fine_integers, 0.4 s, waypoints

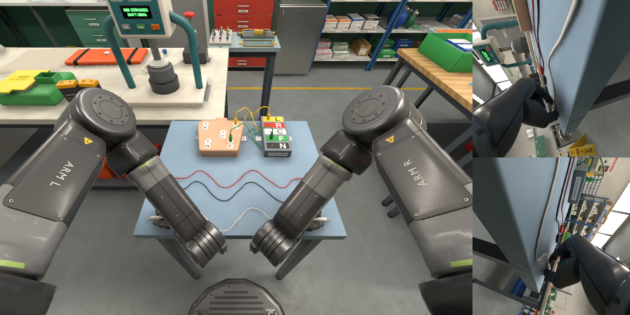R 306 -239 11, -2 -84 -53, 100 -2 0, 2, tips 15 34 123, 16 58 124, 6 44 68, -10 41 60, -21 40 55. L 310 225 11, 0 85 -53, -100 0 -1, 2, tips 15 -35 125, 15 -61 126, 6 -43 74, -10 -40 66, -21 -39 59. Base. Head 0 49. Camera 74 0 558, 65 0 -76, 0 -100 0
30650,-23873,1054,16318,15982,-9020,243,1521,3367,12316,1596,5848,12379,638,4373,6785,-990,4056,6043,-2111,3981,5467,30952,22464,1077,-16141,16036,8836,201,1464,-3528,12471,1537,-6147,12615,604,-4311,7419,-1004,-4033,6640,-2119,-3938,5940,0,0,0,-5,8568

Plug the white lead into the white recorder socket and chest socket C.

30655,-23861,1047,16317,15982,-9025,32,1520,3574,12322,1596,5640,12385,637,4421,6571,-964,4163,5888,-2090,4033,5332,30900,22503,987,-16150,16057,8847,0,1569,-4471,12206,1689,-4981,12282,602,-4314,7222,-1004,-4033,6440,-2083,-3947,5894,0,7,2,-22,8550
